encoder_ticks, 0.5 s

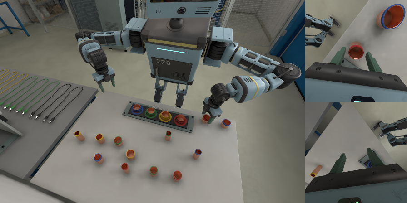R joints 104 75 -76 130 93 -96 -6, 366 -332 148, -1 0 -100, -87 49 1, 65. L joints 105 71 -100 137 77 -80 7, 331 286 45, 0 -1 -100, 87 49 0, 61. Torso joints 445. Base. Camera 876 118 727, -63 -20 -75, -30 95 0
3228,2897,1188,3522,3104,951,1985,65,3245,2853,915,3605,2920,1137,2125,61,445,0,0,2048

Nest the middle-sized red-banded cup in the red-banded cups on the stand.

3228,2897,1188,3522,3103,951,1985,65,3248,2851,919,3606,2926,1133,2126,32,445,0,0,2048
